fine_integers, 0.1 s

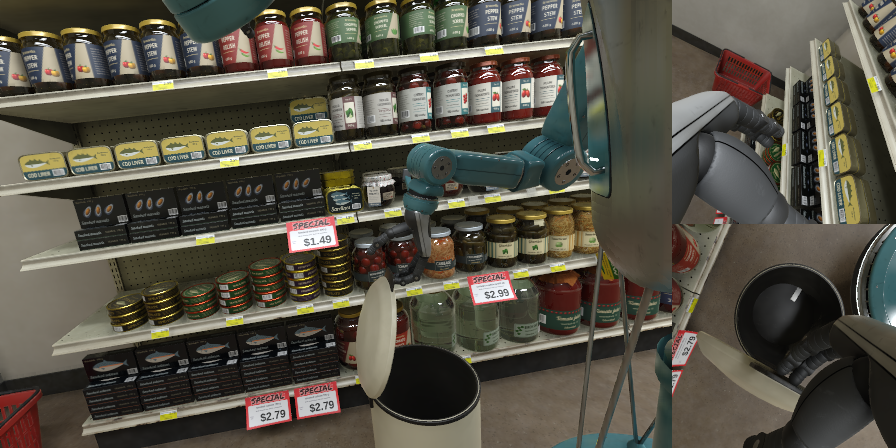R 491 -28 627, 74 36 -57, -49 -30 -82, 62, tips 15 9 125, 21 85 125, 4 85 125. L 594 78 1112, 68 -66 -32, -52 -74 42, 96, tips 15 12 123, 21 -106 124, 4 -106 125. Camera 158 509 872, 63 -74 -23, -78 -62 -12
49124,-2798,62706,-19490,11407,-6520,6173,1536,857,12466,2122,8534,12535,427,8525,12483,59366,7803,111225,20973,-3328,12411,9600,1512,1192,12311,2119,-10561,12426,411,-10614,12531

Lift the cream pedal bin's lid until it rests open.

51932,-209,63829,-19361,11254,-6504,6082,1546,846,12466,2104,8482,12555,424,8356,12459,59371,7813,111198,20970,-3330,12402,9600,1512,1192,12311,2119,-10561,12426,411,-10614,12531
